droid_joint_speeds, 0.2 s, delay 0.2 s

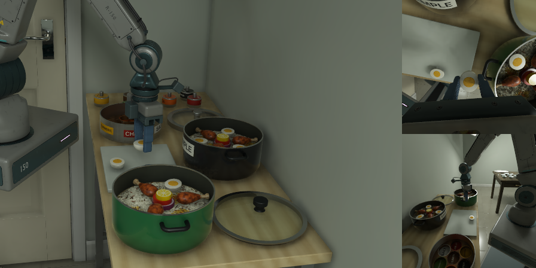R joints 11 18 19 125 -9 38 -34, 448 37 131, -1 0 -100, 75 -67 0, 39. Torso joints 510. Base. Camera 885 -1059 668, -23 89 -39, 96 28 7

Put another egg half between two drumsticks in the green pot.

[0.31, 0.09, -0.20, -0.25, 0.08, 0.13, -0.16, 0.66, 0.000, 0.000, 0.000, 0.00]
